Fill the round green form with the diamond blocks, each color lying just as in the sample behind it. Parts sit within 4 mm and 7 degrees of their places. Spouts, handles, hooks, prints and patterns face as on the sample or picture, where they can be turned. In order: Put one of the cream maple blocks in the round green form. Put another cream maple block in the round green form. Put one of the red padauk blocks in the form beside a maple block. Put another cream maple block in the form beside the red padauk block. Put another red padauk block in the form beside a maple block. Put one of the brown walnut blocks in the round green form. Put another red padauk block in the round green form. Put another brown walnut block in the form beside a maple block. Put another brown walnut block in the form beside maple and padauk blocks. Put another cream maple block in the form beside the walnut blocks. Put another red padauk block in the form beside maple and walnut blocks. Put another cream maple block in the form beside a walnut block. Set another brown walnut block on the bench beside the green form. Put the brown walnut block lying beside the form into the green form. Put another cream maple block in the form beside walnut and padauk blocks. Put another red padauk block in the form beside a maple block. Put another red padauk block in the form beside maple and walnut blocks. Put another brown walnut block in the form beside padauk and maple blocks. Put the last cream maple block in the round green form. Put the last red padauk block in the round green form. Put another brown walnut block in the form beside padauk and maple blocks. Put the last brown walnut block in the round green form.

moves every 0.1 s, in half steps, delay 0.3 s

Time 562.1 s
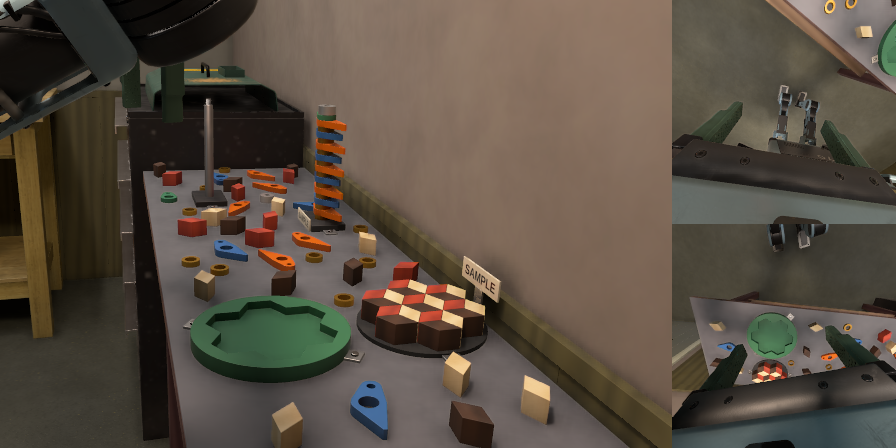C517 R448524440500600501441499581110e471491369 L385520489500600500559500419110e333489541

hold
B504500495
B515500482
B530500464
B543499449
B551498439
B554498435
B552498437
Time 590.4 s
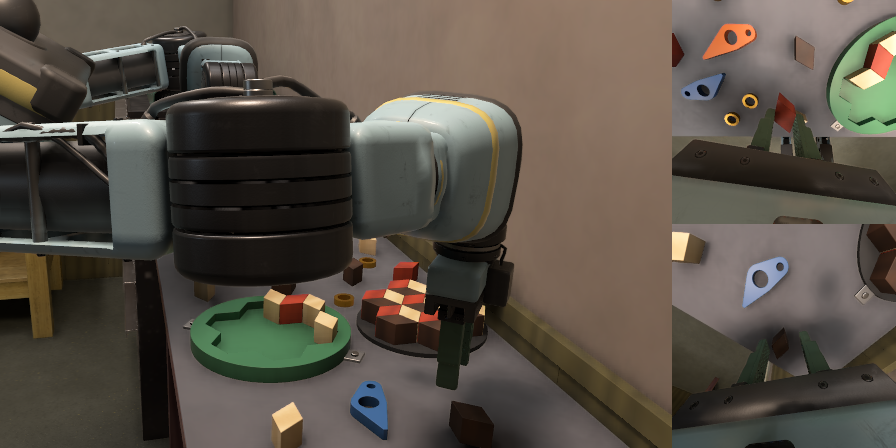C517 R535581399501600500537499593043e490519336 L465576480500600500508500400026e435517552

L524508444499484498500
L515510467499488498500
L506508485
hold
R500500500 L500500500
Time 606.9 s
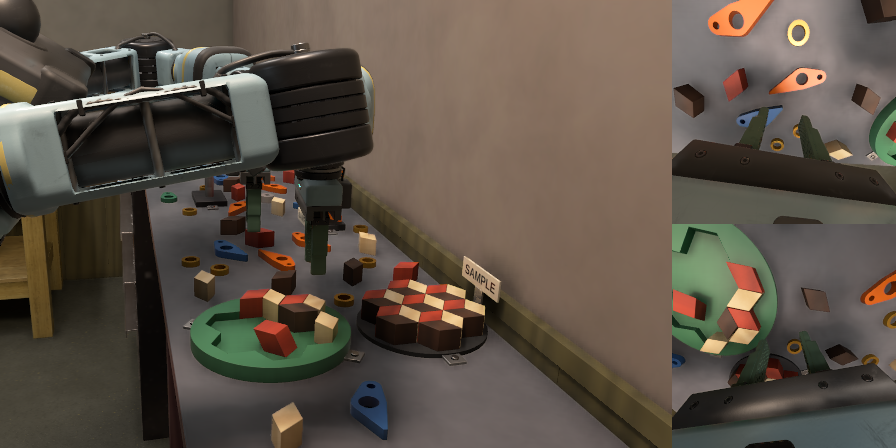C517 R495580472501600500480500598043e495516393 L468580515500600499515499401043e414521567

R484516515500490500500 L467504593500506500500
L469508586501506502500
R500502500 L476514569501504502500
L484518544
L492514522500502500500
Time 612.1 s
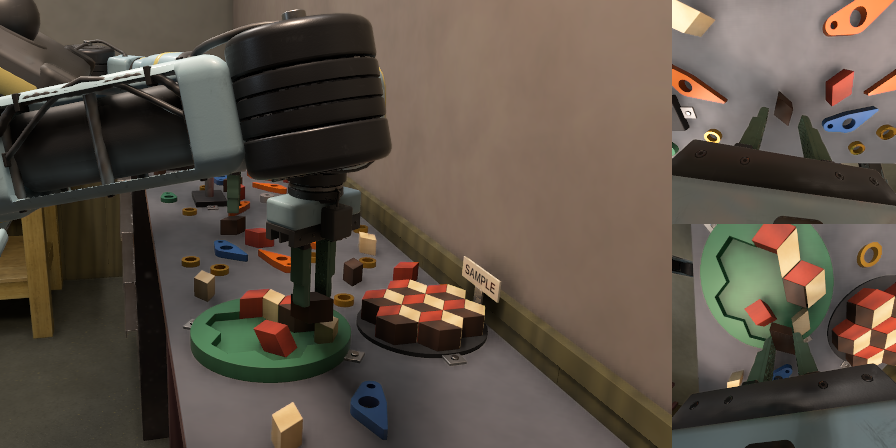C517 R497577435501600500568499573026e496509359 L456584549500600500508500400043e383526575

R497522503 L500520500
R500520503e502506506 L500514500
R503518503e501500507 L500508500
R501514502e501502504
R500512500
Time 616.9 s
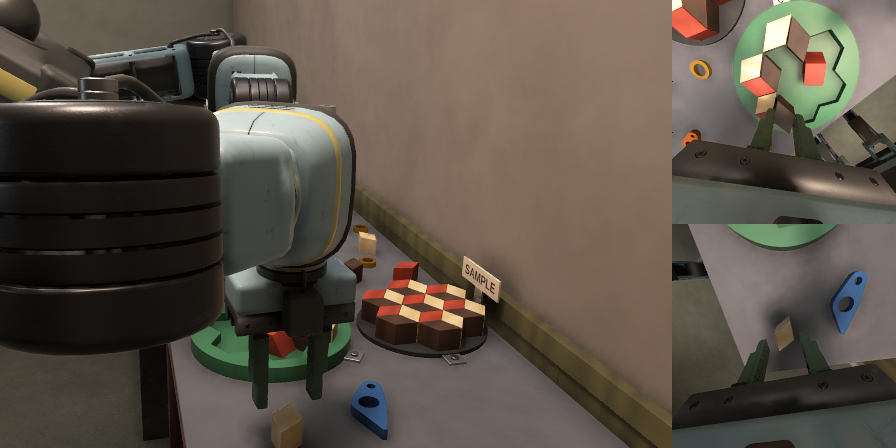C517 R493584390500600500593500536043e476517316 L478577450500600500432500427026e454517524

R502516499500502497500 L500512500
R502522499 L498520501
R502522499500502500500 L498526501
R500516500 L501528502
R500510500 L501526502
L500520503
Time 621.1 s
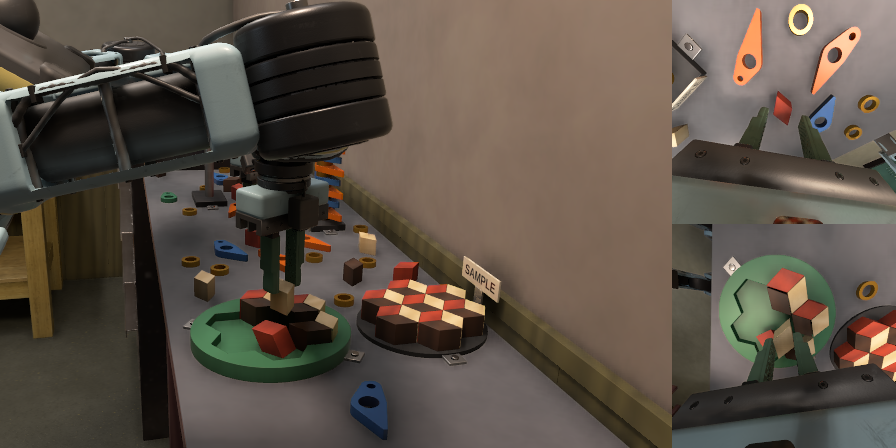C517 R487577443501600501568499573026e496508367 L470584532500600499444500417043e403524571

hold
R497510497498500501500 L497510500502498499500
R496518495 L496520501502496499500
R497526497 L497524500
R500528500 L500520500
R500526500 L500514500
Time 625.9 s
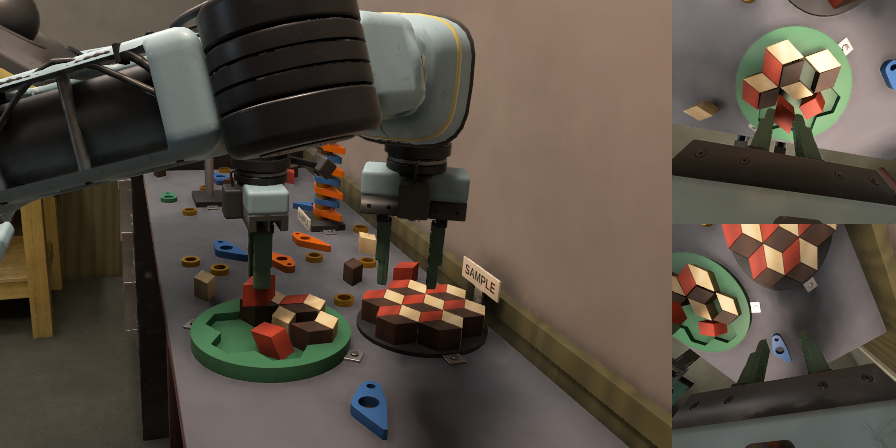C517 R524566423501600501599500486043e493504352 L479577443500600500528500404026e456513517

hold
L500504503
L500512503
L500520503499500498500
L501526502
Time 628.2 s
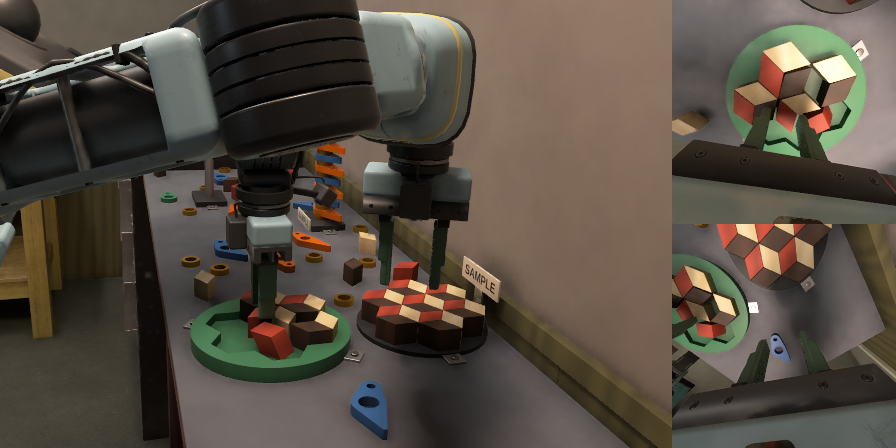C517 R523566423501600500599499485043e493504352 L480586444500600499529499404036e457518518

R419518565 L460494600502490499500
R418516567501502502500 L461498601500488497500
R416518565e500486564 L459502602502488499500
R416518565e497484569 L458500601502490499500
R416516565e497494572 L458500601503490497500
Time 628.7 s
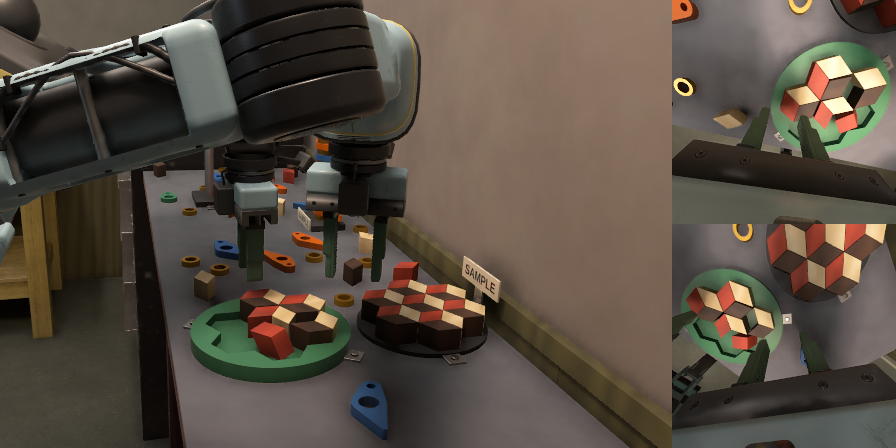C517 R506570437501600500599499484043e494503361 L473580462502600500534499406043e448513535

R415518566500502500500 L459500602503488497500
R416518565 L461500601502488499500e401502572
R416518565 L459500602502488499500
R416518565 L458500601503488497500
R419520563501502502500 L458502601503488497500
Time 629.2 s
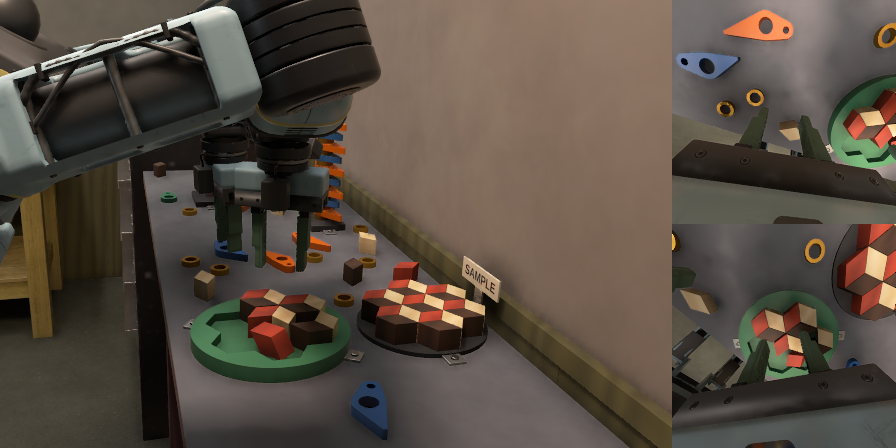C517 R483575455501600500598499482043e494501381 L462580490504600501544499410043e426515558

R427522556 L459500602502488499500
R446524544 L459500602503488500500
R466524528 L459500602504488499500
R484518513 L458500601503488497500
L458500601502488499500
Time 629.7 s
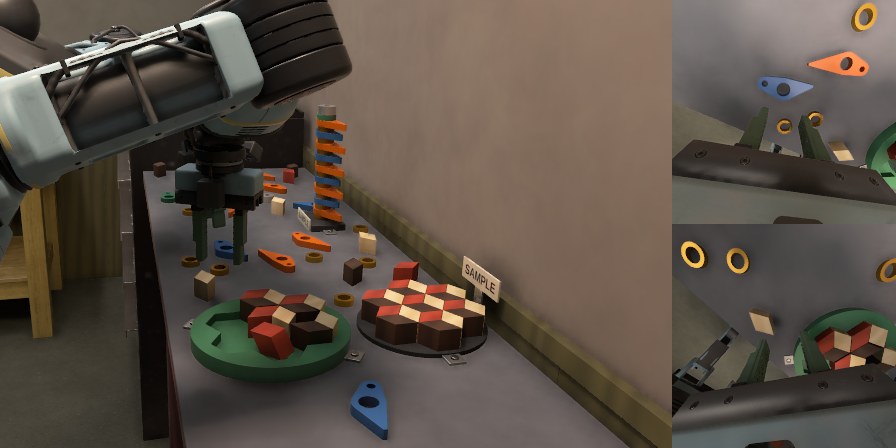C517 R461580472500600500598500481043e488503403 L451580518506600503554499416043e395520573

L459500602502490499500
L459500602503490497500
R500500500 L458500601504488499500
L458500601504488499500
Re500498500 L458500601503488497500e442526480
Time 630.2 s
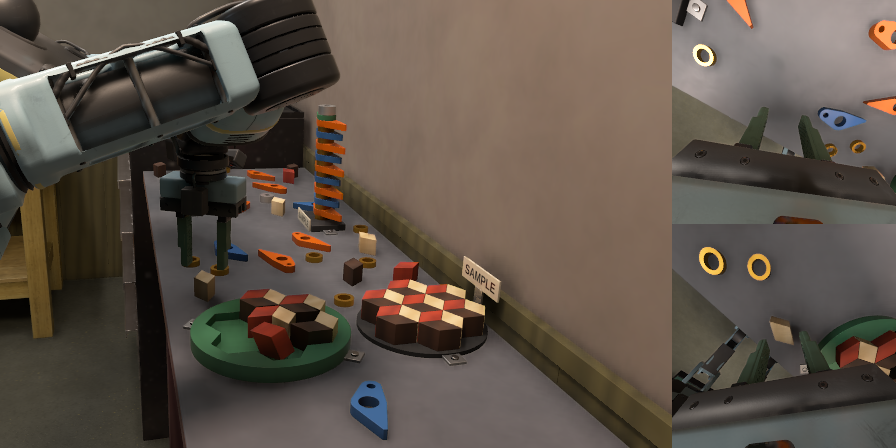C517 R457584476500600500598500481043e486505409 L441580543508600505562499422043e365528574

L458500601502488499500e452524482
L460500600502488499500e463520483
L458502601504488499500
L459500602504488499500
L458500601504488499500
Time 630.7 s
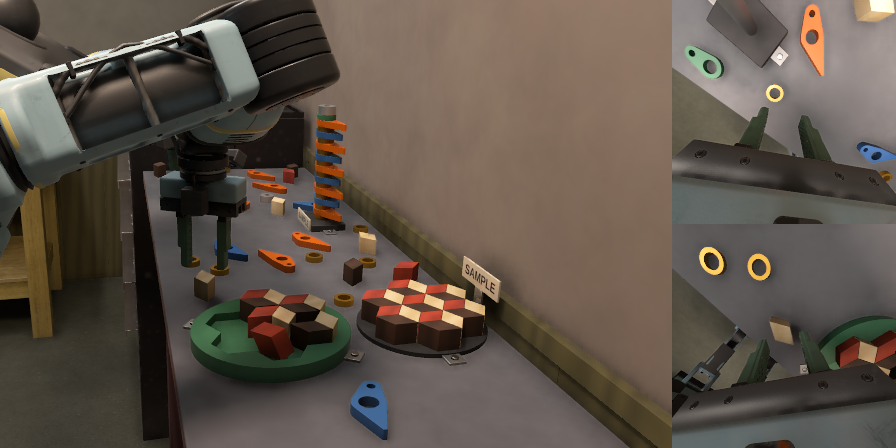C517 R457584476500600501598500481043e486505409 L429580574509599508571499430043e347535569

L460500600503488497500e491506495
L460500600503488497500e500504500
L459500602504488499500e504500502
L459500602504490499500e513496507
L461498601504490499500e518490509
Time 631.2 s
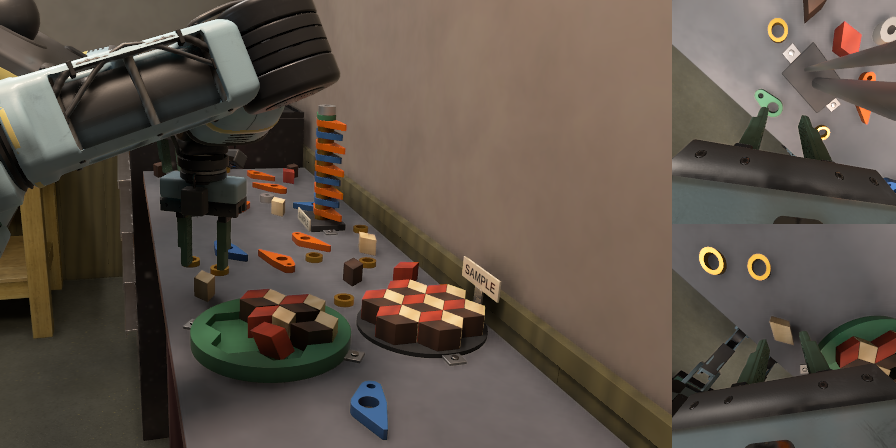C517 R457584476500600501598500481043e486505409 L418580602510599512578500438043e341537567

L460498600504488499500e526488513
L460500600504488499500e533486515
L461500601503488497500e545482518
L463502597503488497500e555480520
L466506589504488499500
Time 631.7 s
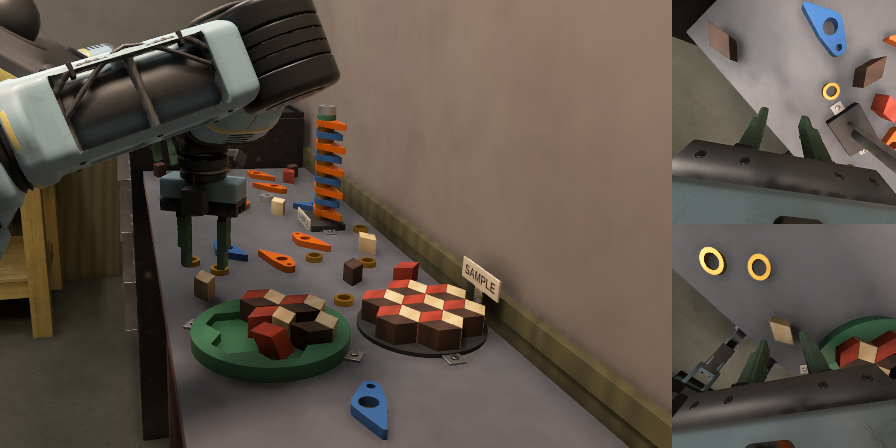C517 R457584476500600501598500481043e486505409 L406580629509598515585500447043e345535569

L474510570506490501500
L487514544504492499500
L495514522503494500500
hold
L503502503
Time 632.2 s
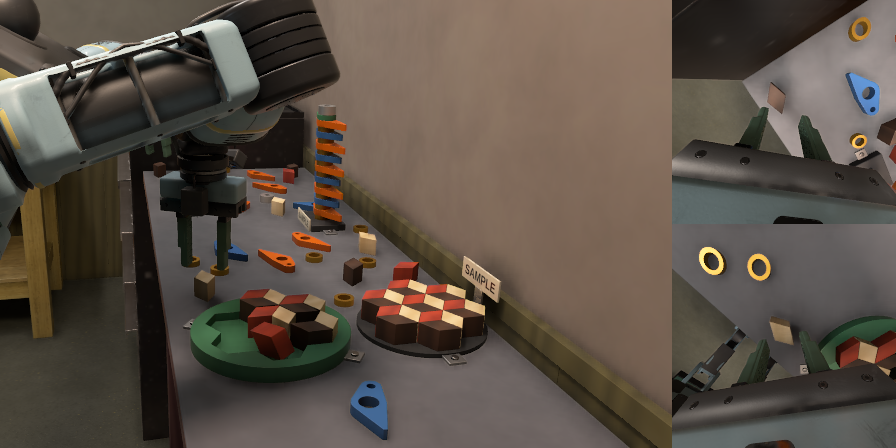C517 R457584476500600501598500481043e486505409 L396581654509598518590499456043e359530573

hold
hold
R497512500
R497522500500500497500
R497526500
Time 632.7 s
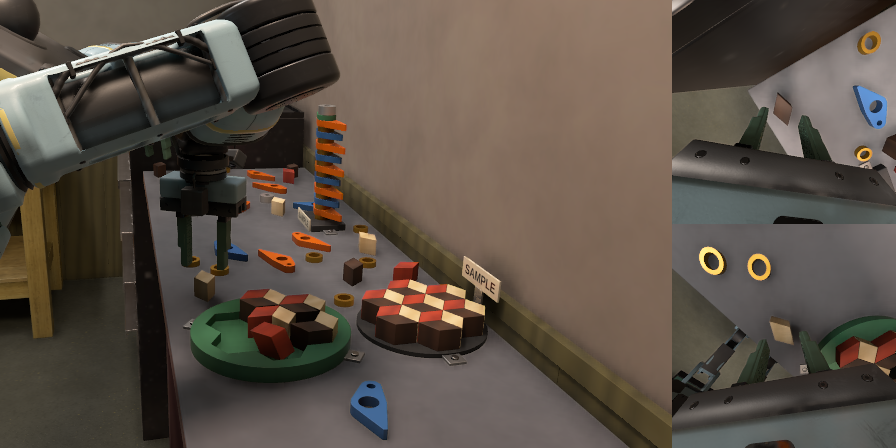C517 R457584476500600501598500481043e486505409 L396583657509598519591500459043e363529574

R500524500
R500516500e498502504
R501508502
R500502500
hold
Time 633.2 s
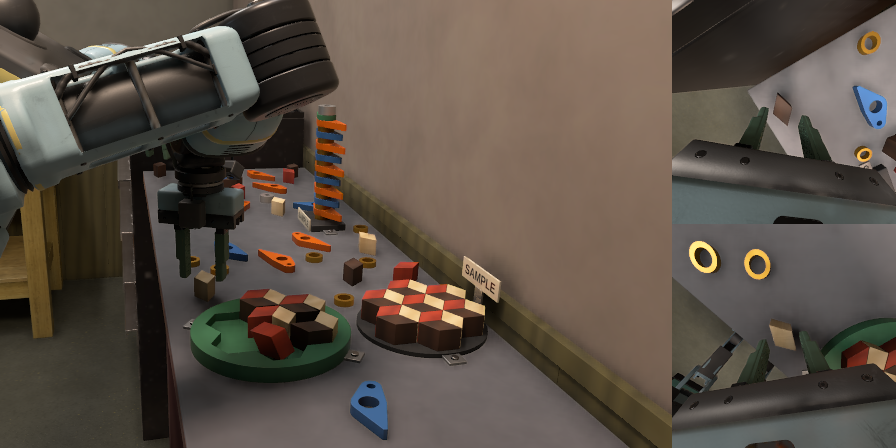C517 R456588476501600501598499481043e486507410 L396583657509598519591500459043e363529574

R500500500500500500480
hold
hold
hold
R500496500
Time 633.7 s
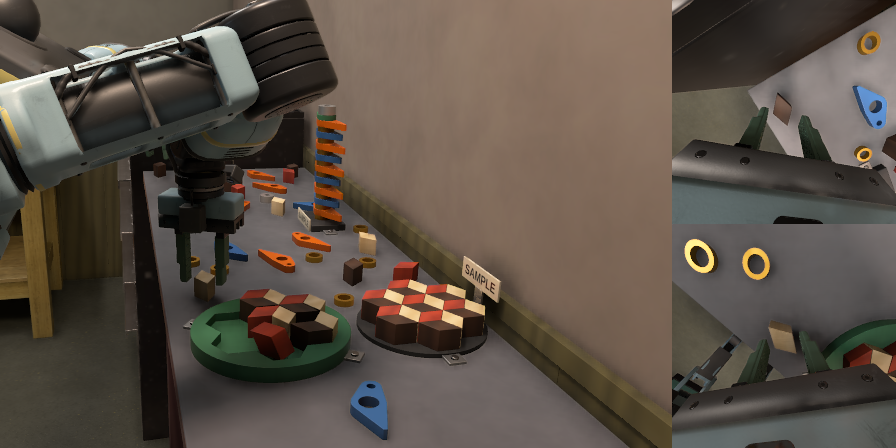C517 R456590476502600501598499481036e486507411 L396583657509598519591500459043e363530574

R502480499500500500496
R503462497
R510442487
R520432471500502500500
R535450451
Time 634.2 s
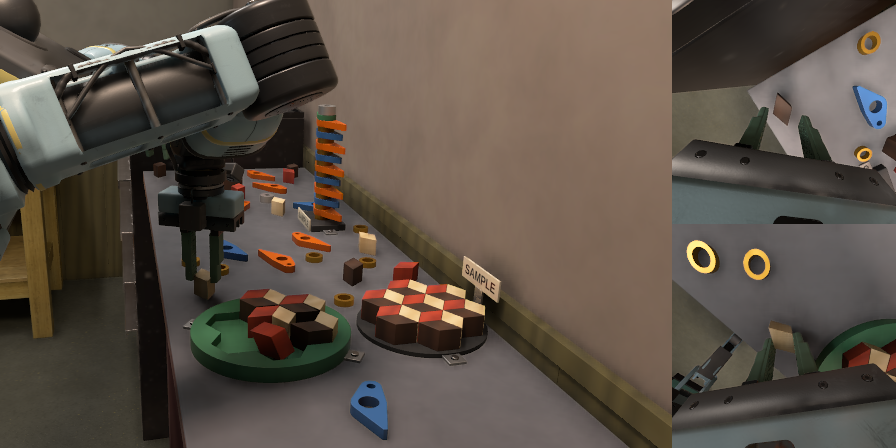C517 R456588476502600501598499481026e486506410 L396583657509598519591500459043e363530574

R548478435498502501500
R555494428
R555500425e521494414
R555502425500502500500e515496413
R556502426e512502413
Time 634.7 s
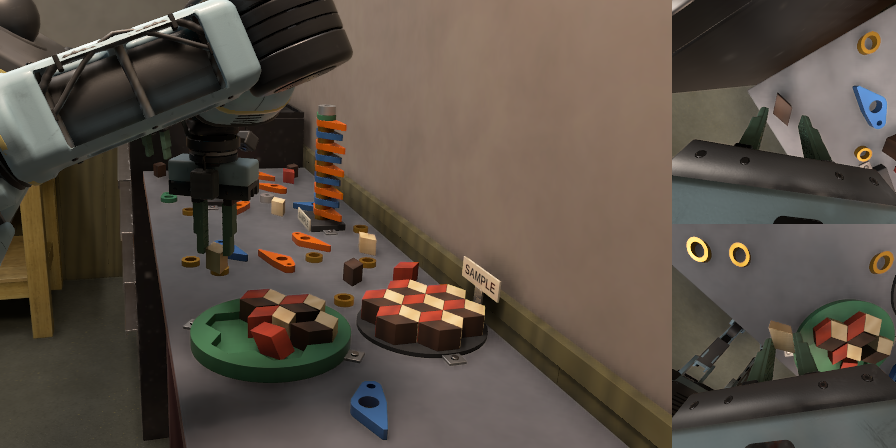C517 R464575466501600501598499480026e489499396 L396583657509598519591500459043e363530574

R556502426498502501500
R555500428
R553504426
R550506431500502500500
R537508450
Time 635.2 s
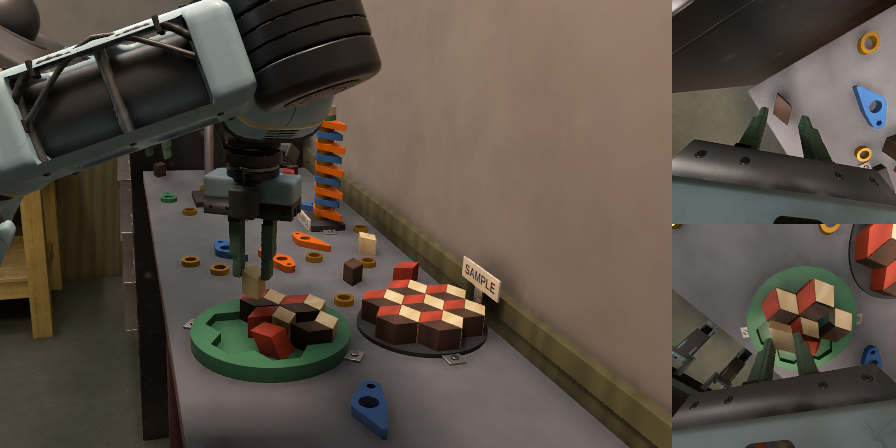C517 R479575446501600501598500479026e494500372 L396583657509598519591500459043e363529574

R522512470e496504473
R510508487
R503502497
hold
hold
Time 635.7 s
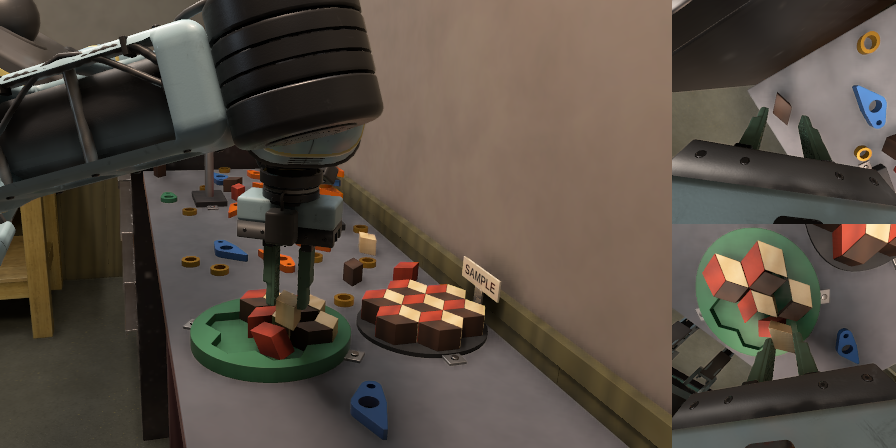C517 R490578430500600501597500478026e493503355 L396583657509598519591500459043e363529574

R498508501 L500510503
R498516501499502498500 L501520507
R500524500 L499524506
R500528500 L500520503
R500526500 L498512501
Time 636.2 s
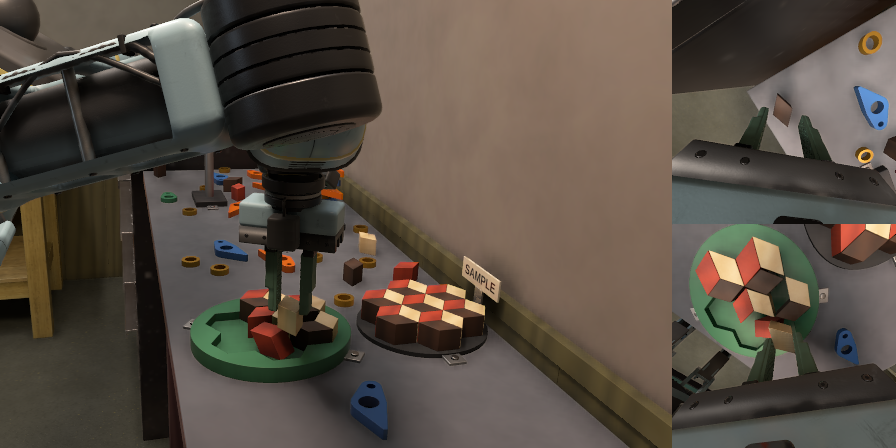C517 R490578430500600501597500478026e493503355 L396584657509598519591500458043e363529574

R499530498500500500500 L500506500
R506526501
R510516502
R507510502 L500500500
R504506502
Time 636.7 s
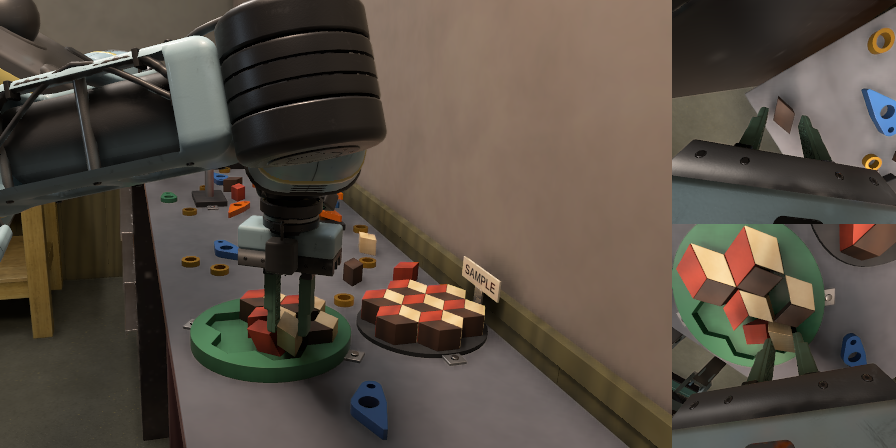C517 R490586429501600500597499477026e494507356 L396589658509598519591500459043e365530574

R504504502
hold
hold
R500500500500500500500
hold
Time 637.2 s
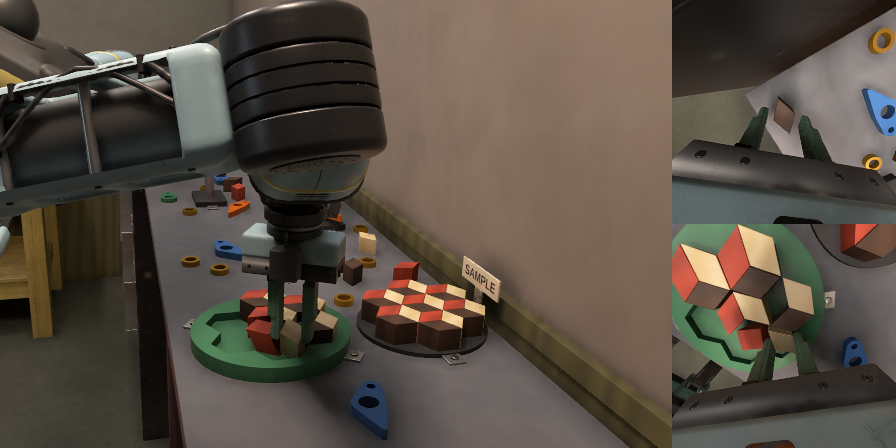C517 R491588430501600500597499477026e495508357 L396589658509598519591500459043e365530574

hold
hold
R500500500500500500510 L500500500499498498480
R500500500500500500505
L500500500500500500500
L500500500
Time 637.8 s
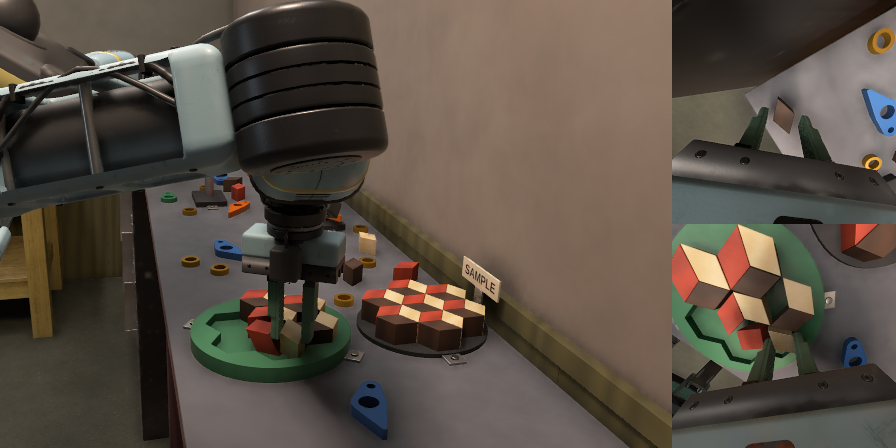C517 R491588430501600500597499477026e495508357 L396589658509598519591500459041e365530574

R503494500 L500494500
R504478499502500499500 L500476500500500500496
R511466494502502499500 L502454493500502500500
R526464484500508500500 L507434477500508500500
R541470477500516500512 L514430457500514500500
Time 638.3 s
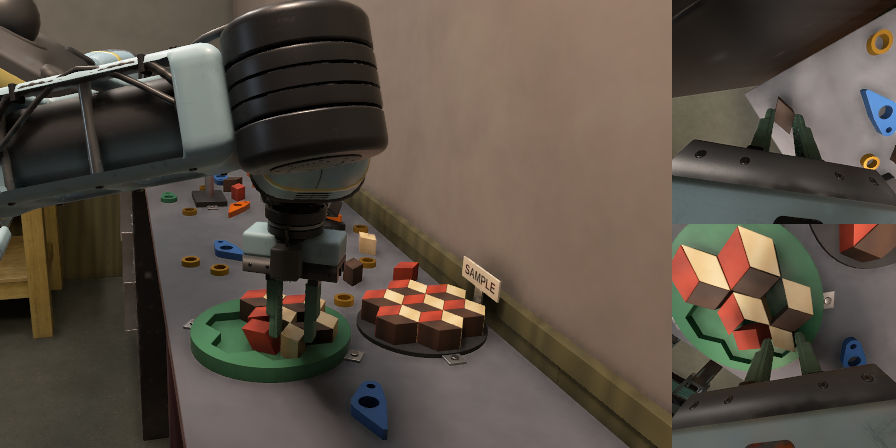C517 R492587430501600500597499477031e495508357 L396588658509598519591499459026e365530575

R544484475500520500500 L524452437500518500500
R545494474500522500500 L528476421500520500500
R549498471500526500500 L534490408498522501500
R552500469500530500500 L538498400497524500500e454528481
R553500467500530500500e493500482 L541504395497526500500e461528480
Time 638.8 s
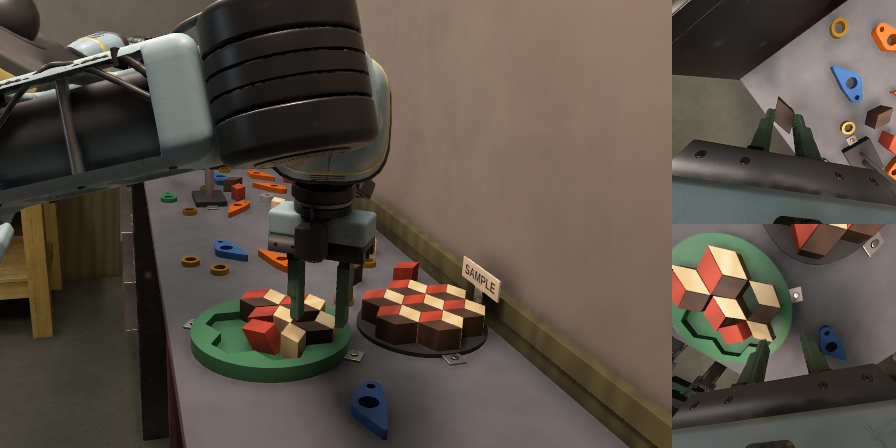C517 R500579425501600501594499465043e493506351 L400573647511598519586500449026e355531572

R555498469500528500500 L541506392497526500500e465522482
R555496469500528500500 L543504394497526500500e473512486
R553500467500530500500 L543504394497526500500e481510489
R555500469499530498500 L544506395497526500500e489510493
R553498470499528498500 L544506395497526500500e495504497
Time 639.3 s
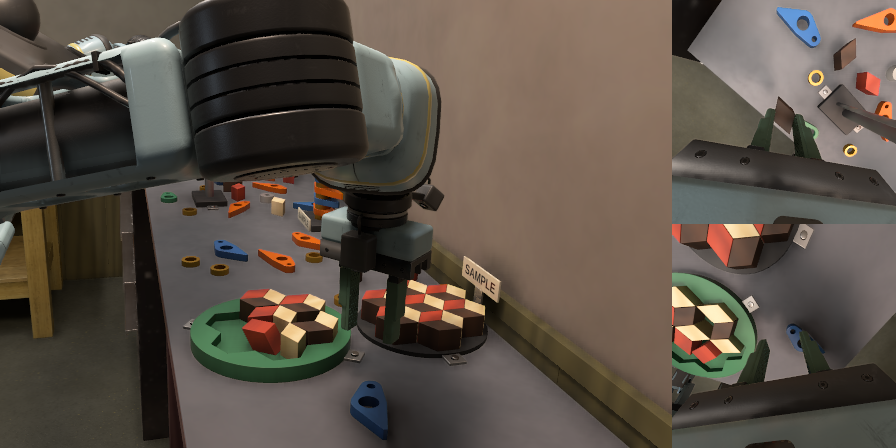C517 R515579416501600501581500441043e491507345 L409572619515598517572501431026e342538567

R544498475500522500500 L545504394497526500500e500498500
R532500479500514500500 L547504395497526500500e509496505
R518500488500508500500 L548504394497526500500e522492511
R507500497 L548506394497526500500e523490512
L548504397498526501500e532484518
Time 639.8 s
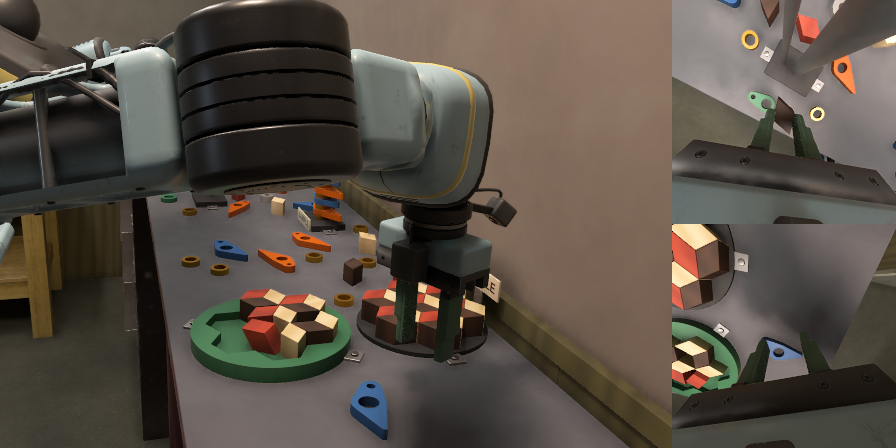C517 R528578408501600501564500423043e491508342 L421572591518598513554501416026e338540565

L549502399498524501500
L548504397498524501500
L548502397499526498500
L545502397497526500500
L546502398497524500500
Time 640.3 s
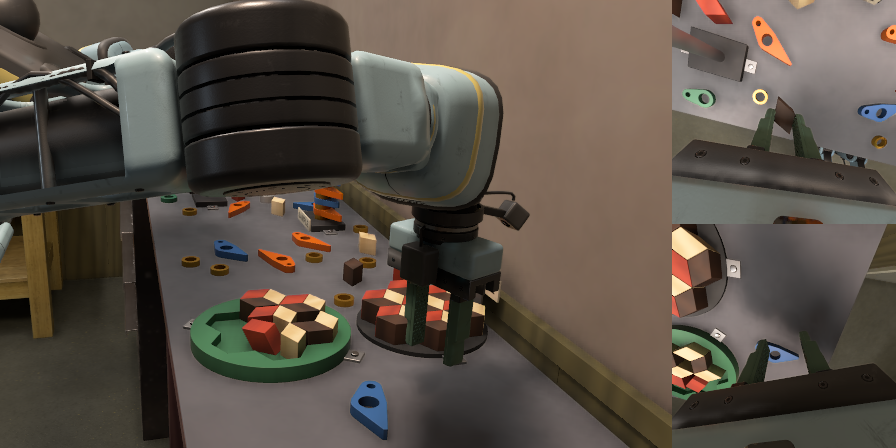C517 R530578407501600500562500422043e491508342 L434573563519598508533501406026e346536569

L545502397499524498500
L544502395500526500500e598460510
L542502396500526500500e608456503
L542500396499524498500e610454493
L542502396497524500500
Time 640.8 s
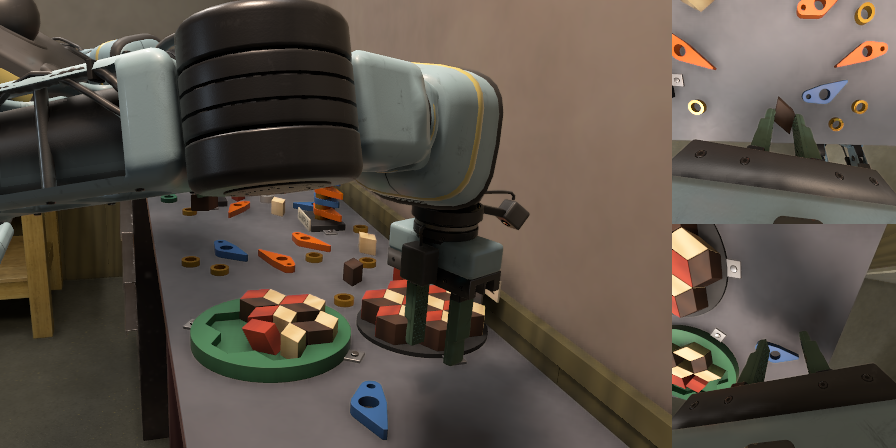C517 R530578407501600500563500422043e491508342 L446574535521598503510501400026e366527575

L542500396498526501500
L541500395499526498500
L540500396499526498500e613468452
L540500396499524498500
L541500395500524500500
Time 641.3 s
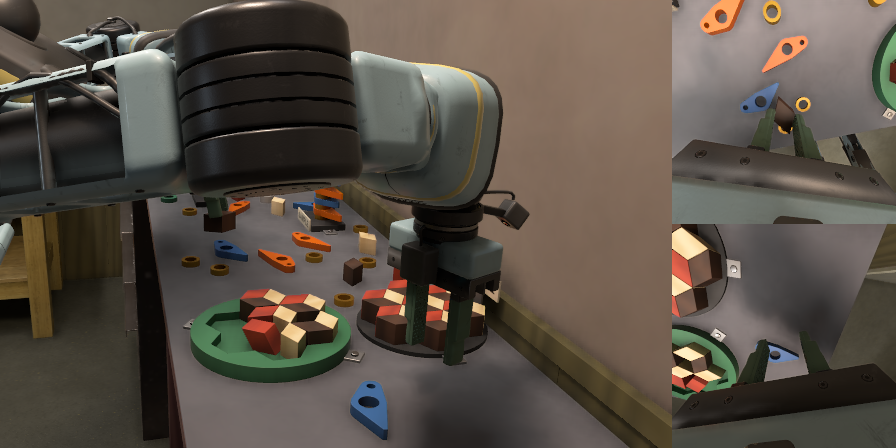C517 R530578407501600500563500422043e491509342 L457574506520598498486501401026e398515572

L538502395500526500500
L538502395497526500500e588486424
L538500395497524500500e580488420
L537500396499524498500
L537500396500526500500
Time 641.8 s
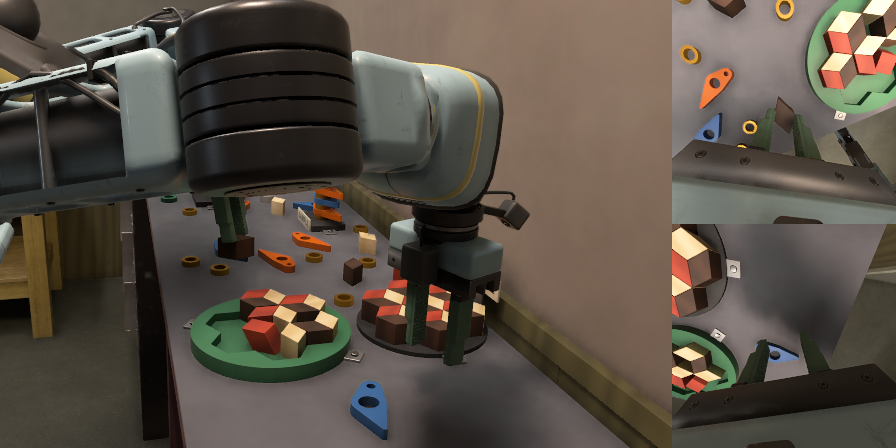C517 R530578407501600500563500422043e491508342 L466575480519598493465501406026e428509555

L538500397500526500500
L535502403499524498500e549506417
L529506415499524498500e538506426
L522508438499520498500
L514510463499514498500
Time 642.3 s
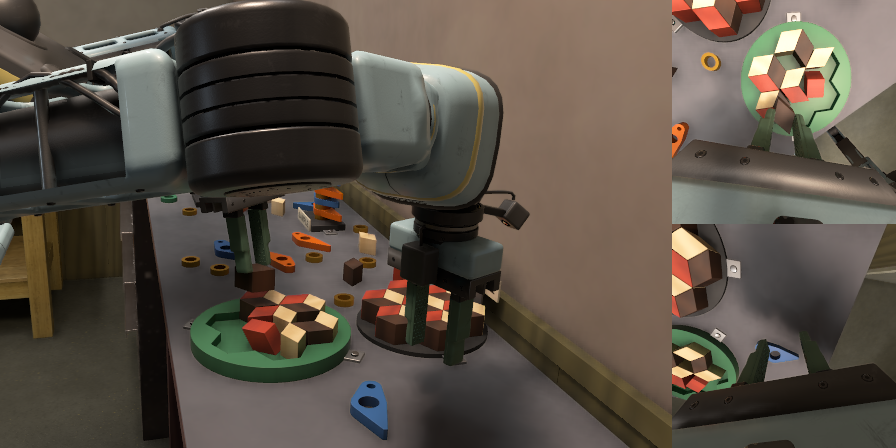C517 R530578407501600500563500422043e491508342 L477575448516598488442500419026e448509532

L506508485
L502502496
L500500500500500500500
hold
hold
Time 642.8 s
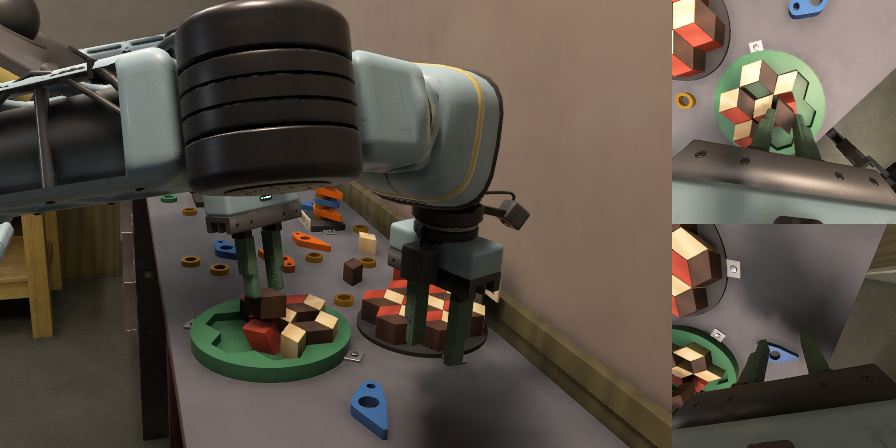C517 R530578407501600500563500422043e491508342 L481577436515598485432500427026e455511519

L501506502
L500514503
L498522501
L500528500
L500528500
L500532503
L502530506
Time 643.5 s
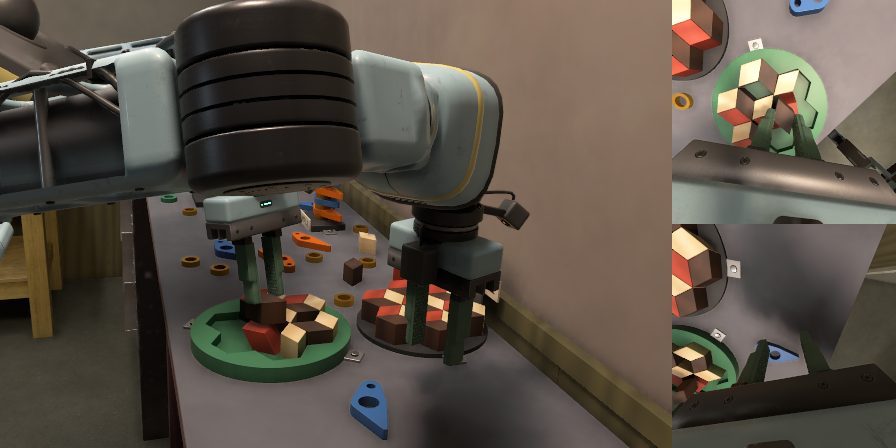C517 R530578407501600501563500422043e491508342 L481579436515598485432500427026e455513519

L505524509504500502506
L505520509503500500505
L503520507
L502518506
hold
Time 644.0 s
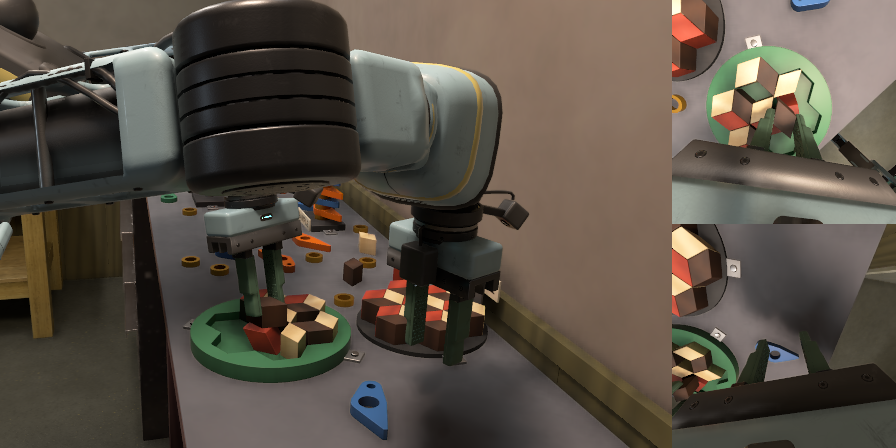C517 R530578407501600501563500422043e491508342 L482583437516598485432500427027e456516519

hold
hold
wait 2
L500496510
L496482521e492482512
L491476549e477476544
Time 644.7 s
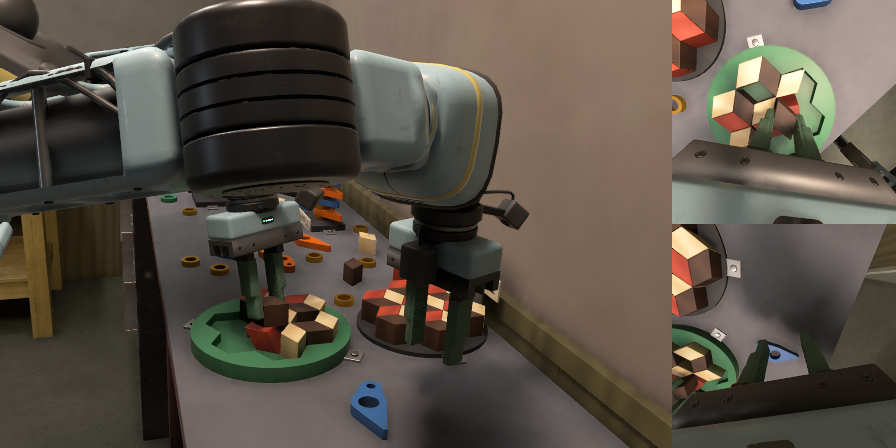C517 R530578407501600501563500422043e491508342 L482584437516597484432500427026e456516520

L484482582e462484574
L481492600
L480498603
L480502603
L482506599501500502500e436506577
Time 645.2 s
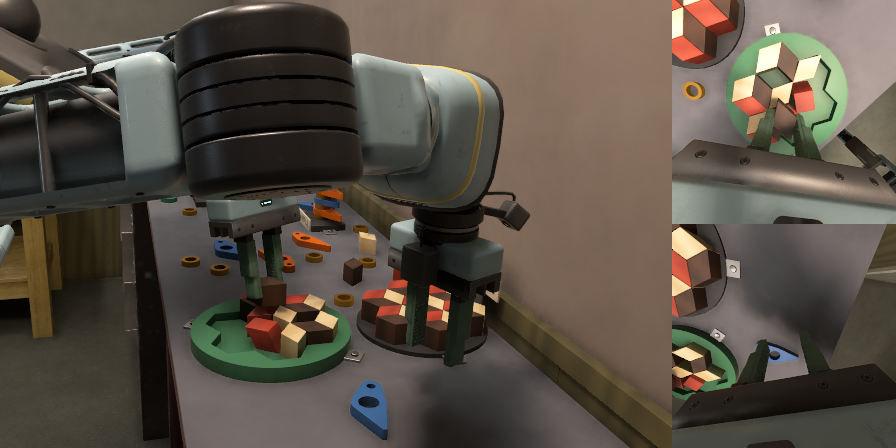C517 R530578407501600501563500422043e491509342 L480581448516598486432500427026e451513529

L484528579e448514560
L488550556e467530539
L494550531e486526521
L497538513
L501518502
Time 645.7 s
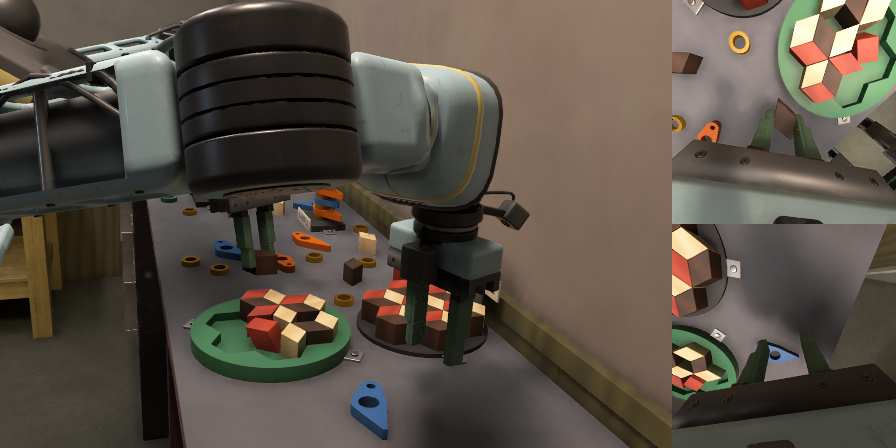C517 R530578407501600501563500422043e491509342 L475583474516598485432500427026e435515551

L500506500
hold
L500500500
hold
L502502499
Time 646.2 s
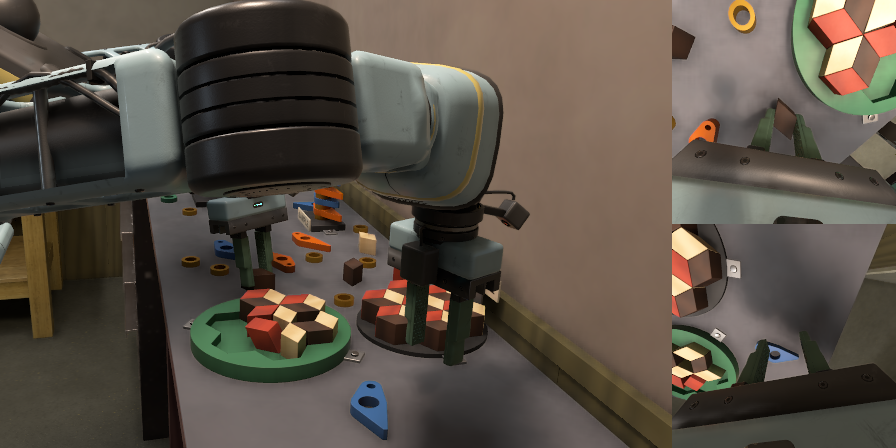C517 R530578407501600501563500422043e491508342 L475591478516598486432500427026e433520554

L500506500
L500508500
L500508500
L500506500
L500506500
L500508500
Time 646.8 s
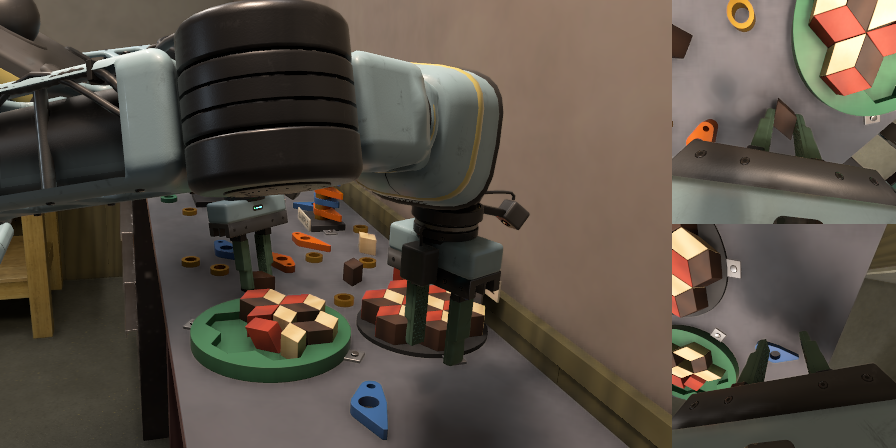C517 R530578407501600500563500422043e491508342 L475592478516598486432500427026e433520554

L500500500
hold
hold
hold
hold
hold
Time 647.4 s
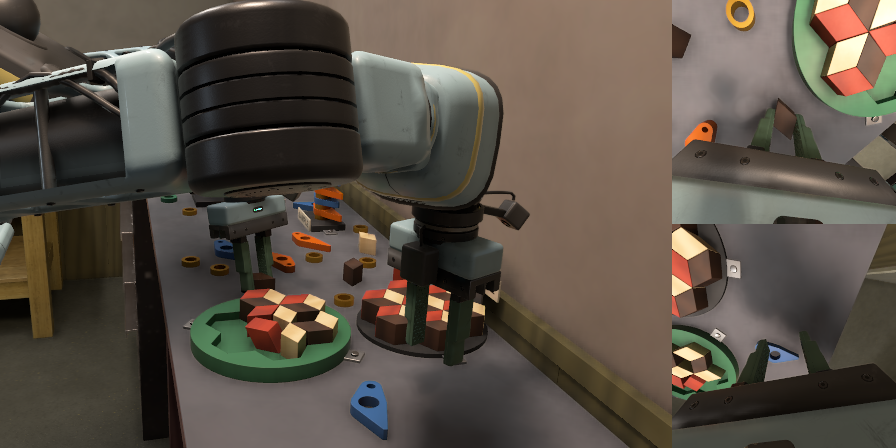C517 R530578407501600501563500422043e491508342 L475593478516598486432500427026e433521554

L500500500500500500510
hold
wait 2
L500498500500500500507
L498490501
L497478503
